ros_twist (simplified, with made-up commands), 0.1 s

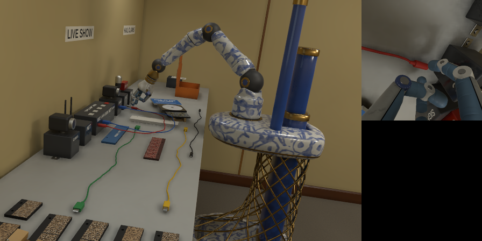R 638 -204 34, 42 -8 -91, 89 -17 42, 31, tips 0 28 102, 18 10 147, -19 10 147. Base. Camera 254 1697 508, 7 -96 -27, -99 -10 12

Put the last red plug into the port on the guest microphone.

twist: {linear: {x: -0.012, y: -0.008, z: -0.061}, angular: {x: -0.01, y: 0.04, z: -0.13}}
gripper: {position: 0.031}
thumb: {thumb_x: 0.000, thumb_y: 0.000, thumb_z: 0.000}
index: {index_x: 0.000, index_y: 0.000, index_z: 0.000}
middle: {middle_x: 0.000, middle_y: 0.000, middle_z: 0.000}
cmd_vel: {linear: {x: 0.000, y: 0.000}, angular: {z: 0.00}}
